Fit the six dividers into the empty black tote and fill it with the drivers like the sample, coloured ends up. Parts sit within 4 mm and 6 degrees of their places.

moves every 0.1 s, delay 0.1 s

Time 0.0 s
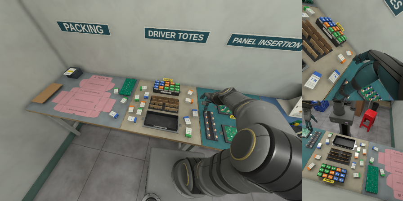C552 R581628344500600500512500599080t513490603i518589604m503590605e548545256

hold
R496503505t500506501i500494501m500494500
R490508512t500511501i500489501m500488500
R481515523t500511501i500488501m500488500
R473522533500501500500t500512500i500489500m500488500
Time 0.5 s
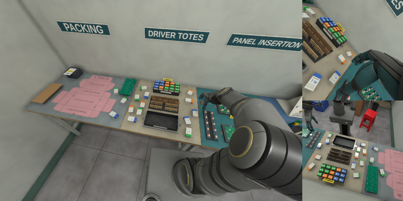C552 R579629346500600500512500599071t513497605i518580606m503582605e547545258

R467527539t500511500i500489500m500488500
R463529542500501500500t500512500i500489500m500488500
R463529543500501500500t500512500i500489500m500488500
R462529543t500511500i500488500m500488500
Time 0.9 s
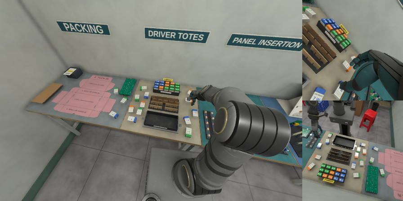C552 R568639360500600500513500599044t513510605i518567606m503567605e546547270

R463530543501502500500t500510500i500487500m500488500
R462530543t500510500i500494500m500495500
R462529543t500503500i500495500m500495500
R463529543501501500500t500504500
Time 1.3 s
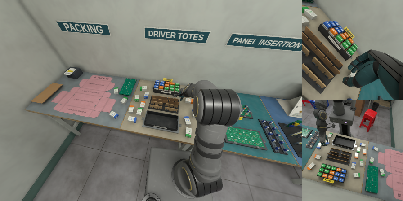C552 R555649375500600500515500599020t513522605i518555606m503556605e540553286

R464529543t500503499i500495499m500498499
R464529543500501500500t501512496i500491497m500495498
R465530541500501500500t500503499i500498499m500498499
R468531538t500499501i500503501m500500501
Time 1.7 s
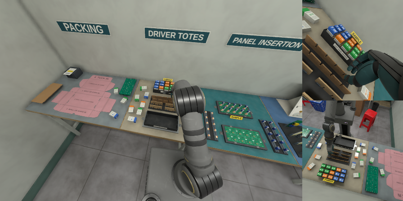C552 R542660390500600499516501599008t513529603i518548604m503552604e530565300

R474531530501502500500
R483529521i500503501
R491522512
hold
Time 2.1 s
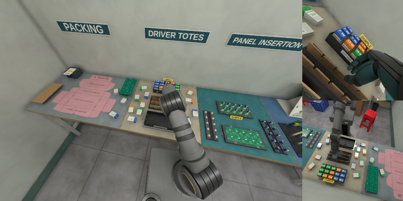C552 R533671400500600499518501598014t513526605i518553606m503552606e522580308

hold
R501499500
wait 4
R501499500
hold
hold
R502505500
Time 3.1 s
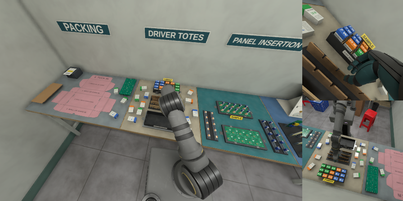C552 R532672401500600500518500598014t513526605i518553606m503552606e521582310

R502512500500501501500
R502517501
R501517501
R501511500
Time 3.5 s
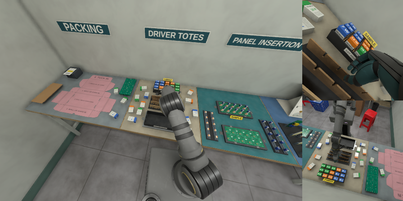C552 R533677401500600500519500598014t513526605i518553606m503553606e522584311

R501506500
hold
Rt500504500i500496500m500497500
Rt500506500i500494500m500494500
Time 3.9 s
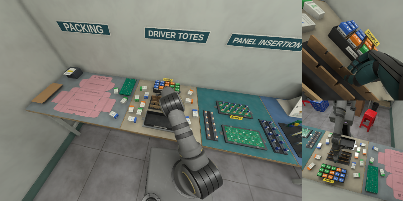C552 R533679401500600500519500598014t513526605i518553606m503552606e522586312

Rt500506500i500494500
Rt500506500i500493500m500494500
Rt500505500i500494500m500494500
Rm500497499
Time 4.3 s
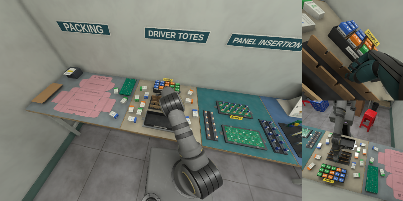C552 R533679401500600500519500598001t513532605i518546606m503546606e522586312

Rt501511495i499492496m500497497
Rt503523489i499487493m500494496
R500498499t504530483i498483490m501492495
R500488500t504529484
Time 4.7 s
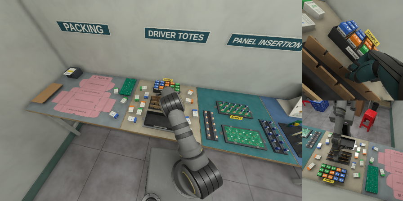C552 R533679401500600500519500598000t513533604i521543606m503544605e522586312

R500476499t503530484i494481490m501489495
R500466496t503528485
R498463488i497479490
R495471472501500500500
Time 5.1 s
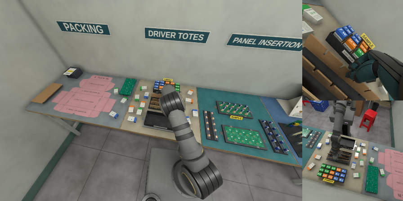C552 R532671400500600500519500598000t513535604i519544606m505545606e522582310

R492482456
R490492443501501500500
R489497437501501500500
R488500434501501499500
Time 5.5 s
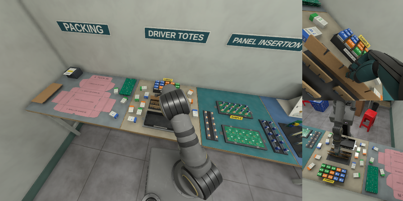C552 R529664385500600502519498598000t513535604i518544606m505545606e520569300

R488501434502501499500
R488501435
R489502439501501500500e499480465
R491505449501501500500
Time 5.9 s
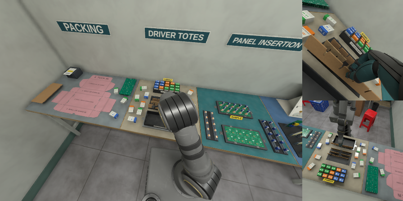C552 R525664362500600504520496598000t513535604i518544606m505545606e518559286

R494507461
R497506477501500499500
hold
Rt505528485m499488493
